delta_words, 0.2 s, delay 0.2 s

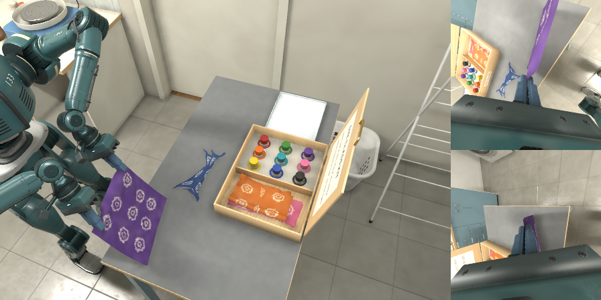R -399 877 415, 43 82 -38, -86 50 11, 2. L -371 875 611, 48 86 -20, -86 50 11, 2. Base. Camera 1091, -4 79 61, 100 5 0

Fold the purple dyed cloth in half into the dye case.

R right 39 up 44 away 1 ccw 15 tipleft 5 close 2 L left 14 up 44 ccw 15 tipleft 5 close 2
